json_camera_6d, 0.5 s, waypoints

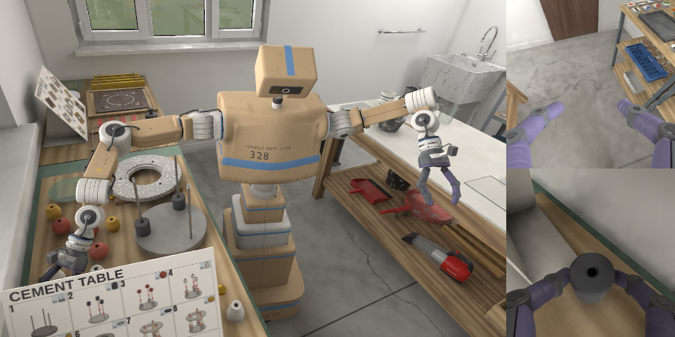R -519 351 781, -31 93 -22, -94 -26 22, 41, tips 0 -28 146, 0 29 146. L 534 90 856, 7 97 -23, -98 3 -18, 60, tips 0 38 146, 0 -38 146. Base. Camera 1634, 8 -81 -59
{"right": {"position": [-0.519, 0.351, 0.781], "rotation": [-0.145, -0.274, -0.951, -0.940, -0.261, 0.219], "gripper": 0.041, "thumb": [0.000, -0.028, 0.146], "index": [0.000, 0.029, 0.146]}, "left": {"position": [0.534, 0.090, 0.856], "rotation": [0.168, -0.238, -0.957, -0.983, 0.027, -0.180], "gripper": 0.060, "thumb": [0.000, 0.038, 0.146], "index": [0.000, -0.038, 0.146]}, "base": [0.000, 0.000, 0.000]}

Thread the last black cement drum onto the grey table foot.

{"right": {"position": [-0.417, 0.285, 0.758], "rotation": [-0.083, -0.260, -0.962, -0.971, -0.196, 0.137], "gripper": 0.026, "thumb": [0.000, -0.006, 0.139], "index": [0.000, -0.004, 0.133]}, "left": {"position": [0.535, 0.090, 0.856], "rotation": [0.169, -0.238, -0.956, -0.983, 0.026, -0.180], "gripper": 0.060, "thumb": [0.000, 0.039, 0.146], "index": [0.000, -0.039, 0.146]}, "base": [0.000, 0.000, 0.000]}
